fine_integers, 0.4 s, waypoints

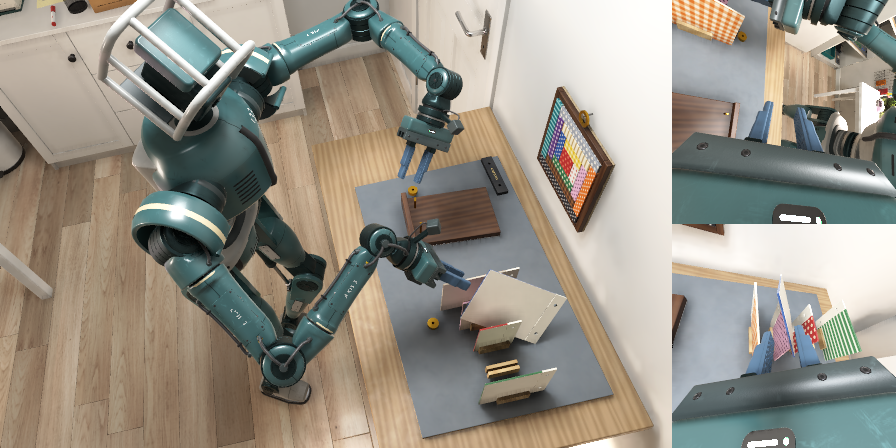R 585 -121 195, 81 2 -58, 36 -80 48, 30. L 451 81 274, -25 -68 -69, -84 -19 50, 30. Base. Camera 561 -698 1237, -21 53 -82, 97 21 -11
58550,-12121,19513,24352,8322,12674,3000,45131,8065,27397,19556,-12851,2299,3047,0,0,0

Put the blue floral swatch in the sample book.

58947,-12195,19326,24304,8216,12645,3000,45116,8065,27384,19550,-12820,2308,3047,-7,-8,1
